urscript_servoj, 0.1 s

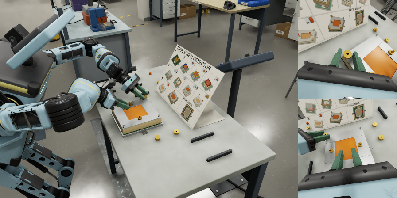R joints 139 30 -111 127 -135 68 96, 524 -57 113, 74 21 -64, 28 -96 0, 26. L joints 119 39 -99 108 -137 45 61, 626 82 69, 69 -40 -60, -50 -87 0, 34. Torso joints 391. Base. Camera 554 -1004 749, 7 84 -54, 99 -12 -5
servoj([2.4219, 0.5291, -1.9317, 2.2219, -2.3557, 1.1855, 1.6777]) # right
rq_move(194) # right
servoj([2.0753, 0.6792, -1.7350, 1.8796, -2.3987, 0.7846, 1.0721]) # left
rq_move(176) # left
set_torso([0.391])
set_base([0.000, 0.000, 0.0000])

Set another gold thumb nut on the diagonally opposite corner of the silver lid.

servoj([2.0946, 0.6819, -1.7263, 1.8847, -2.3678, 0.7947, 1.0561]) # left
